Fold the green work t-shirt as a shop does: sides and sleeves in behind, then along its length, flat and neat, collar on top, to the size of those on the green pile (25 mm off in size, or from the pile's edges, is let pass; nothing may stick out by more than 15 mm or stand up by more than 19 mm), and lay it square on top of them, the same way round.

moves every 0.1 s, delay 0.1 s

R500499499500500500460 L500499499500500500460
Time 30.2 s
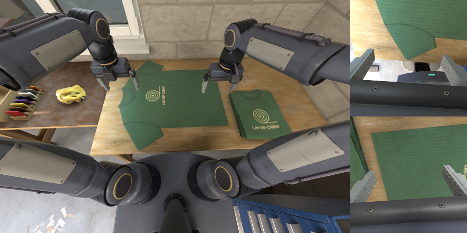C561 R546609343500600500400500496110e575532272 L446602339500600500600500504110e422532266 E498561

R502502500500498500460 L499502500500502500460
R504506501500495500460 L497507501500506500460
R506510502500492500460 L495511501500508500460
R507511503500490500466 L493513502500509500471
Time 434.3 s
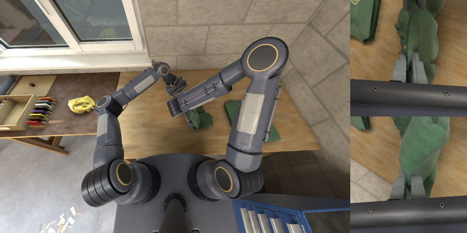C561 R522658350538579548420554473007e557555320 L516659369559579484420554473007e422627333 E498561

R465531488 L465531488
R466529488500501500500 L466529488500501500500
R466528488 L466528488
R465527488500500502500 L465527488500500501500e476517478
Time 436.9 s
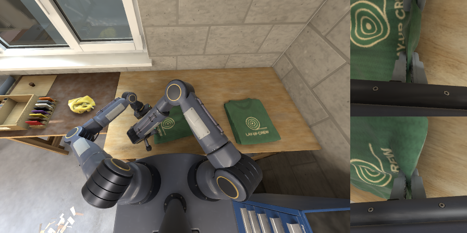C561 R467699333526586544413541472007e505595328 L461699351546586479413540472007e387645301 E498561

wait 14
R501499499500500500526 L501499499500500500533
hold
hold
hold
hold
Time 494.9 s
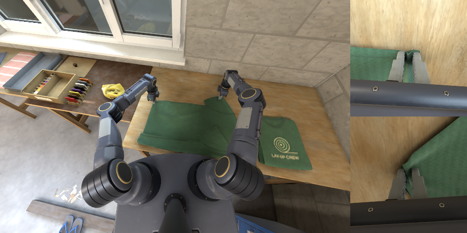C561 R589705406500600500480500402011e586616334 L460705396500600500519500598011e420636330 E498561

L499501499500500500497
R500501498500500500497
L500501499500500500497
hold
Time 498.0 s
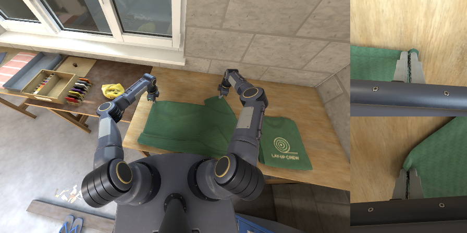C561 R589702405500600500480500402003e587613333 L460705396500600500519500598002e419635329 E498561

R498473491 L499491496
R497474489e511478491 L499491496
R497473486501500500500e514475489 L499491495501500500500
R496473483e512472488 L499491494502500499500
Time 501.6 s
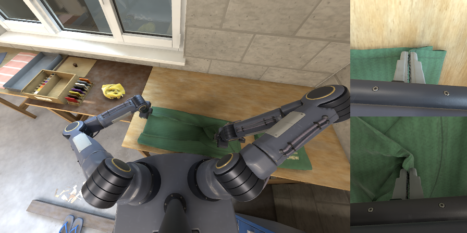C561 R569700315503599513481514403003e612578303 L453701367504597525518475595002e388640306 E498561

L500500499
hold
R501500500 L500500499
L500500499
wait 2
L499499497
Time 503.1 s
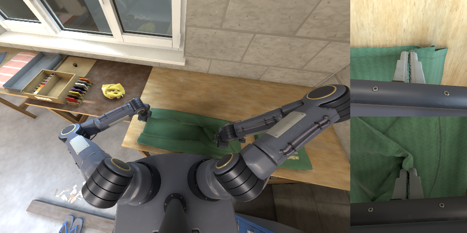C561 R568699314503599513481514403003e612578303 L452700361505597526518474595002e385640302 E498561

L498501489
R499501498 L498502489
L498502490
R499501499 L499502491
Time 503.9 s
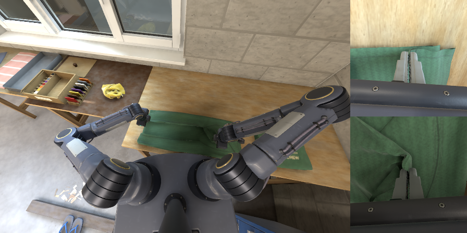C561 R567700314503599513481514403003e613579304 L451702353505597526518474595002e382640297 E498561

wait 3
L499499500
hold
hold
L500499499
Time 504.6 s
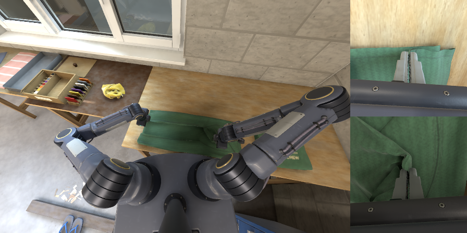C561 R567700314503599513481514403003e613579304 L451701353505597526518474595002e382640297 E498561

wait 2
R500498498
R501495496
R501494495
R501494494
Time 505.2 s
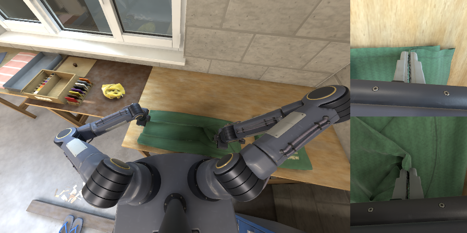C561 R568699313503599513481514403003e612578303 L451701353505597526518474595002e382640297 E498561

R501495494
R501496494
R501497494
R500499493
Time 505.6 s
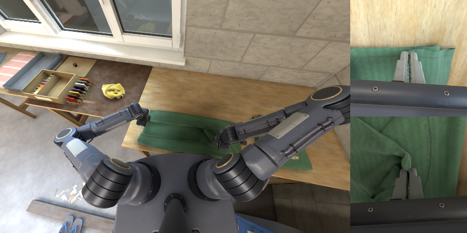C561 R568697311503599513481514403003e613576301 L451701353505597526518474595002e382640297 E498561

R500501493
R501503493
R501504494
R500504495
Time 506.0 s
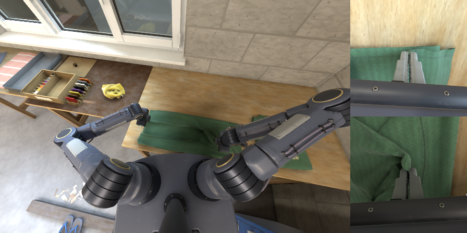C561 R568698308503599513481514403003e614578299 L451701353505597526518474595002e382640297 E498561

R500505495
R500505495
hold
hold
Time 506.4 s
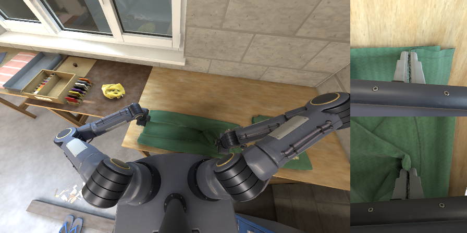C561 R568700306503599513481514403003e616581299 L451701353505597526518474595002e382640297 E498561

hold
hold
R500500499500500500531 L500499499500500500531
hold
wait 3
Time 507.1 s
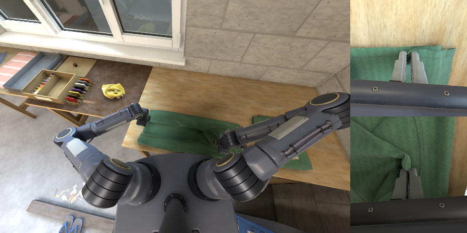C561 R568700306503599513481513403003e616582299 L451701353505597525518474595014e382640297 E498561

hold
hold
hold
hold
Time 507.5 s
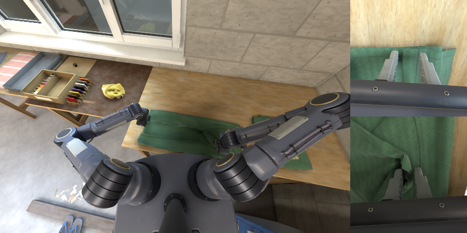C561 R568700306503599513481513403026e616582299 L451701353505597525518474595033e382640297 E498561

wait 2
R500499499
R500498499 L500499499
L500498498
R500498499
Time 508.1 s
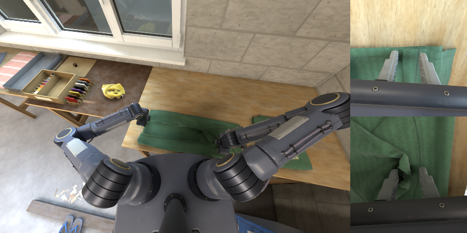C561 R568700306503599513481514403034e616581299 L451701353505597525518474595033e382640297 E498561

R500497498 L499497497499500500500
R500496498 L499496496498500500500
R499495498 L499495496498500500500
R499492499499500501500 L499492496497500501500e501498503
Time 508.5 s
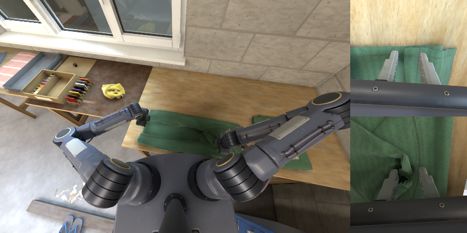C561 R568699306503599513481514403034e616580299 L451700352505597524518476595033e381639297 E498561

R499488500498500501500 L499489496494500501500
R498484501497500500500 L500487496493500501500
R498481502496500500500 L500485496493500502500
R497478504495500501500 L500482496493500501500
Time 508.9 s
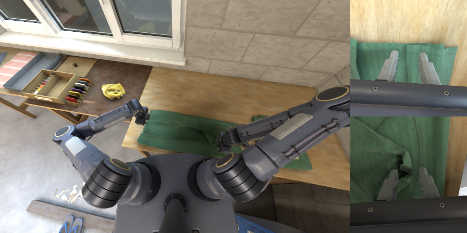C561 R568694306502599510481511402034e612572298 L450696351503599517518483597033e382636300 E498561

R495473506495500501500 L499480496492500501500
R493470508496500501500e469460489 L499479497492500502500e505488511
R492468510496501501500e479468481 L500478497493500502500e505489511
R493474508496501501500 L500482497494500501500
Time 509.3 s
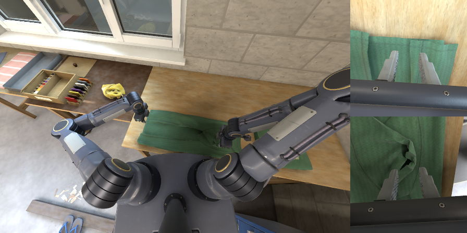C561 R566684309501600504481504402034e599554295 L450689350501600506519493598033e384631305 E498561

R496487503 L500491499
L500497500
hold
hold
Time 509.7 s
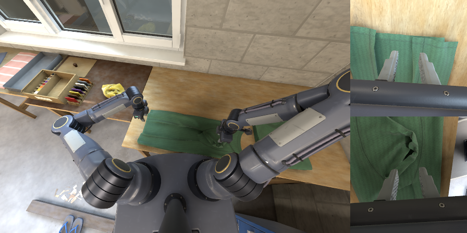C561 R564676312500600500481500402034e595549290 L450683349500600500519500598033e385628307 E498561

hold
R497501504
R493503511
R490505515
R490507516
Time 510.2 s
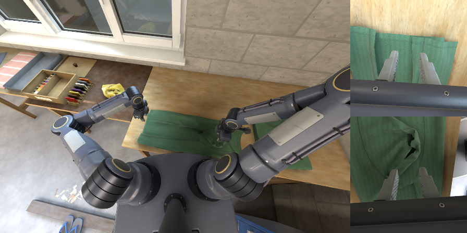C561 R563676313500600500480500402034e596550293 L450683349500600500519500598033e385628307 E498561

R489508518
R489510518
R489512518
R490514516
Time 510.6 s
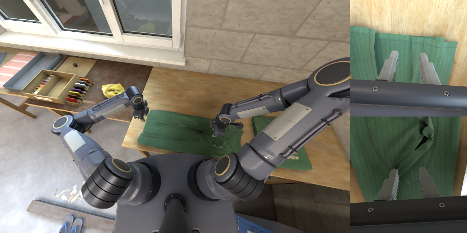C561 R558681322500600500480500402034e595556302 L450683349500600500519500598033e385628307 E498561

R492515514
R492515513
R494514511
R495512508
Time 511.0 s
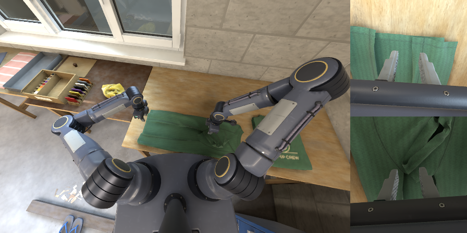C561 R554687329500600500480500402034e593563311 L450683349500600500519500598033e385628307 E498561

R498506504
R499501501
hold
hold
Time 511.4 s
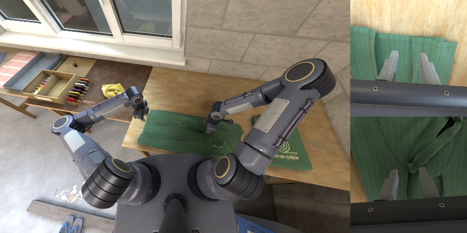C561 R553691332500600500480500402034e592566315 L450683349500600500519500598033e385628307 E498561

R500509498
R501518498
R501521498
R500519498
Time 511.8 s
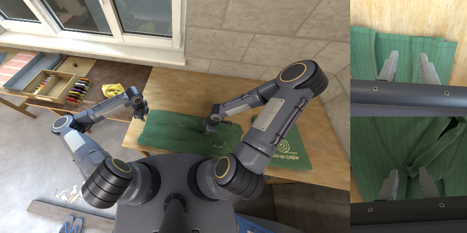C561 R553696331500600500480500402034e592569317 L450683349500600500519500598033e385628307 E498561

R500515498e502516508
R500511498
R500506499
R500502499
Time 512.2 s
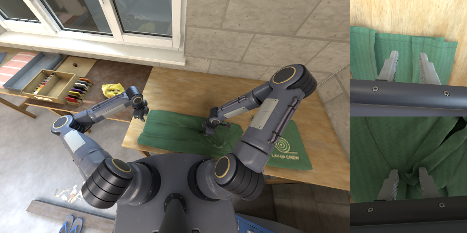C561 R553702331500600500480500402034e592576321 L450683349500600500519500598033e385628307 E498561

hold
R500500499
hold
hold
R500500499500500500497
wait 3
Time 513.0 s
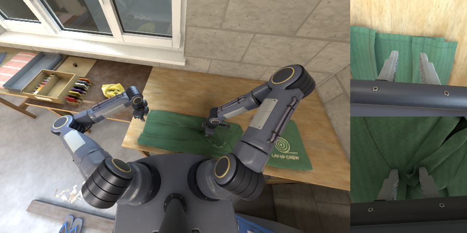C561 R553702331500600500480500402034e592576322 L450683349500600500519500598033e385628307 E498561

hold
R500499499500500500497
hold
R500499499500500500497
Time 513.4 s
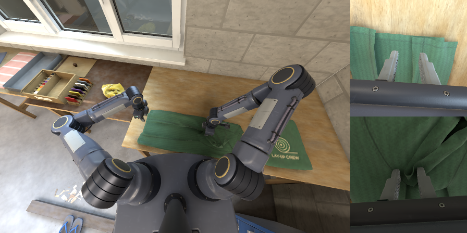C561 R553702331500600500480500402028e592576322 L450683349500600500519500598033e385628307 E498561

hold
R500500500500500500497
hold
R500499499500499500497
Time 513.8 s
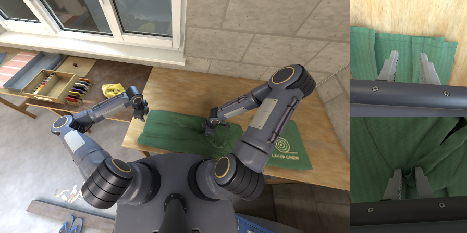C561 R553702331500600500480500402022e592576322 L450683349500600500519500598033e385628307 E498561

hold
R500500499500500500497
hold
R501500499500500500497
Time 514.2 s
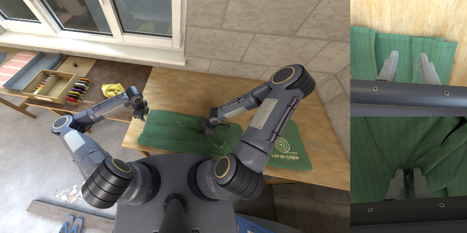C561 R553702331500600500481500402016e592576322 L450683349500600500519500598033e385628307 E498561

hold
R500499499501500500497
hold
R500499499500500500497
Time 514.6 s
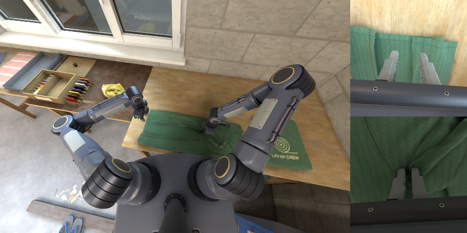C561 R553702331500600500481500402010e592576322 L450683349500600500519500598033e385628307 E498561

hold
R500500500500500500497
hold
hold
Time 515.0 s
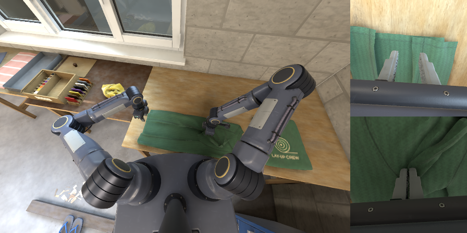C561 R553702331500600500481500402002e592576322 L450683349500600500519500598033e385628307 E498561

hold
hold
R500499499500500500507
hold
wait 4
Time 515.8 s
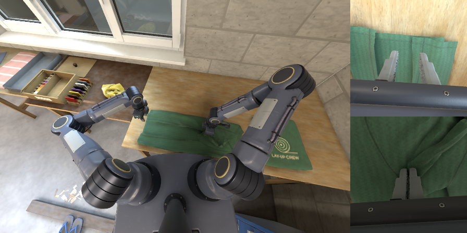C561 R553702331500600500481500402003e592576322 L450683349500600500519500598033e385628307 E498561

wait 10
R500497498501500500490
R499494498502500499500
R498493498503500498500
R497493498503500498500
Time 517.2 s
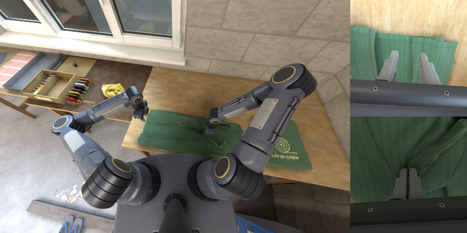C561 R553701331501600502481502402002e591575321 L450683349500600500519500598033e385628307 E498561

R496493497504500497500
R496493496505501496500
R493494495506501494500
R491495493507500493500
